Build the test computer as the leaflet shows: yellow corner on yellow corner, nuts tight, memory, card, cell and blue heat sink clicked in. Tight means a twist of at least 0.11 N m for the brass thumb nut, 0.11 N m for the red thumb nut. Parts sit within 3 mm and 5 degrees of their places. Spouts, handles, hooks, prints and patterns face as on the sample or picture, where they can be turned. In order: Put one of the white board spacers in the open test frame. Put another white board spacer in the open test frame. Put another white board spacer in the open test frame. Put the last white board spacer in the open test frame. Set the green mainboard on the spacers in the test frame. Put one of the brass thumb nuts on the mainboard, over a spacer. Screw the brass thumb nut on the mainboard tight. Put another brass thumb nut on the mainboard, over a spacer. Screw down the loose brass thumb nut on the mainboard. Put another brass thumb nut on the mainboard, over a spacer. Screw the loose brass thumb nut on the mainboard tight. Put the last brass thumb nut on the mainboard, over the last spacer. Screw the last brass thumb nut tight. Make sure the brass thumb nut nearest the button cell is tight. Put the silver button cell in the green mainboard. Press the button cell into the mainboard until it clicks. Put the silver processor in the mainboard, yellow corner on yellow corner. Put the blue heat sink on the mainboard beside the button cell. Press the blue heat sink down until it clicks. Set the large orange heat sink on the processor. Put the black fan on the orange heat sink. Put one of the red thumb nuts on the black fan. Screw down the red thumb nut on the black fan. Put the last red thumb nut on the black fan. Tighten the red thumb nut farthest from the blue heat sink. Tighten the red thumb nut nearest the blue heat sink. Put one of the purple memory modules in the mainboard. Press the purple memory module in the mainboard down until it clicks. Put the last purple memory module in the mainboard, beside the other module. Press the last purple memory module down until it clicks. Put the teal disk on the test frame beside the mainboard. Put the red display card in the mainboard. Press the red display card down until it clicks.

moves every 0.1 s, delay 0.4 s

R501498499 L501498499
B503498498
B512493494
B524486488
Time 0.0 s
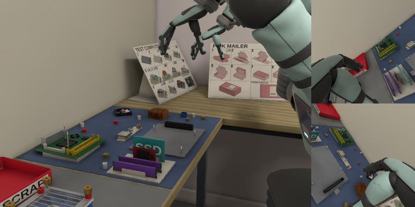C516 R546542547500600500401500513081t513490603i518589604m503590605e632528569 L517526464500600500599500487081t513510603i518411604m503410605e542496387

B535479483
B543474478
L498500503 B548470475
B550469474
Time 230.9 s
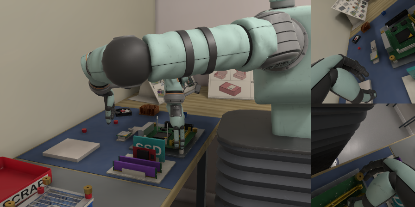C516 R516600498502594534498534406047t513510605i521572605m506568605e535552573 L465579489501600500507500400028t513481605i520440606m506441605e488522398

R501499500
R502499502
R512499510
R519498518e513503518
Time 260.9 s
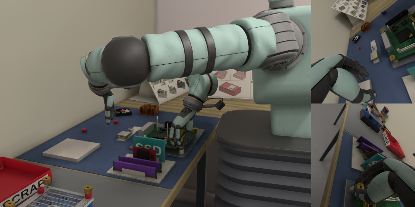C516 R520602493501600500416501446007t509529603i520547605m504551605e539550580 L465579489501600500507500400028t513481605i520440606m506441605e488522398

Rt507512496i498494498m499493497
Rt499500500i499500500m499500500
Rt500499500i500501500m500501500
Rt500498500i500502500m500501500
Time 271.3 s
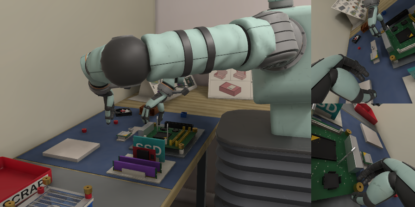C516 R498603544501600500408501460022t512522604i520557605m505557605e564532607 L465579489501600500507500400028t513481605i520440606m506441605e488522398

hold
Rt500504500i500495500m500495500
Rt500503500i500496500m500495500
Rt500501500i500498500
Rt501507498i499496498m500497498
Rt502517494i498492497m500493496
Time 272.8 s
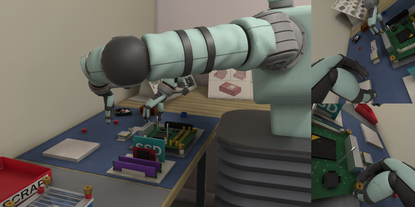C516 R498603544501600500408501461009t513527604i520550605m506549605e564532607 L465579489501600500507500400028t513481605i520440606m506441605e488522398

R501498499500515500500
R501498499500515501500
R501498499500516501500
R501498500500516500500t506518493
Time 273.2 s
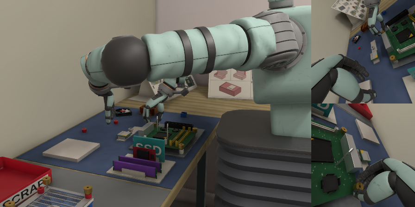C516 R498603544501600499402501479008t511528604i520549605m505549605e564535606 L465579489501600500507500400028t513481605i520440606m506441605e488522398

R501498500501515500500t507519492i498490496m500490495
R501498500501515500500t508521491i497489496m500489495
R501498500500515500500t508522491
R501498500500515500500t509521491m499488494
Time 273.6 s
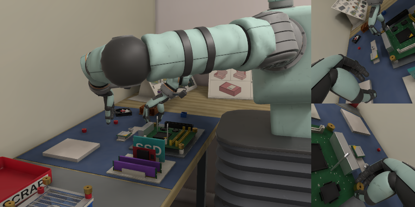C516 R498603544501600499400501500008t509529603i521549605m505550605e563540604 L465579489501600500507500400028t513481605i520440606m506441605e488522398

R501498500500516500500t510521491i497488495e490506492
R501497499500516500500
R501497498501515500500t511521491m500492496
R501497498501515500500
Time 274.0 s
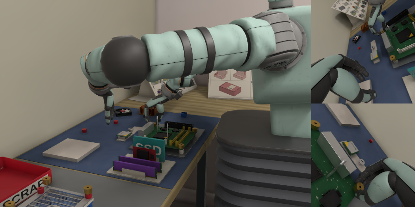C516 R498603544500600499403500523008t508529603i520549605m505550605e560544601 L465579489501600500507500400028t513481605i520440606m506441605e488522398

R501497498500514500500
R500497497500509500500t512521491i497486494
hold
hold
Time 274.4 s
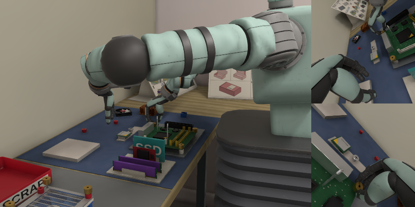C516 R498603544500600500412500548006t508530603i521549605m505547604e557547598 L465579489501600500507500400028t513481605i520440606m506441605e488522398

Rt514520491
Rt511515495i496490496m500495498
Rt504505499i498497499m500498499
Rt500499500i500501500m500501500
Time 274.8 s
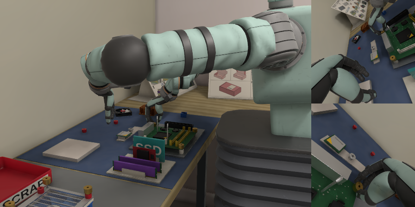C516 R498603544500600500415500552005t507530603i522549605m505547604e556549596 L465579490500600500507500400028t513481605i520440606m506441605e488522398

Rt500499500i501501500m500501500
R501497498t501498500i501502500m500502500
Ri500502500m500502500
Rt502495500i500506500m500506500
Rt505494501i499506500m500507500
Rt506494501i498504500m501507500
Rt505497501i498502500m501503500
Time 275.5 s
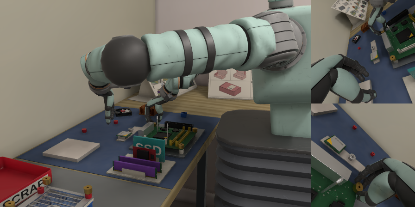C516 R498602544500600500415500553011t506527603i522551605m505550605e555549596 L465579489501600500507500400028t513481605i520440606m506441605e488522398

R501499500
hold
Rt500501500
hold
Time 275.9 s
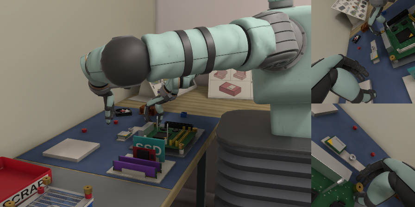C516 R498602544500600500415500552022t511522604i521556605m505557605e555549596 L465579489501600500507500400028t513481605i520440606m506441605e488522398

hold
R500491500t500497500i500503500m500503500
R499483500
R494475499500498500500
R489471499500497500500
R489476499500497500500
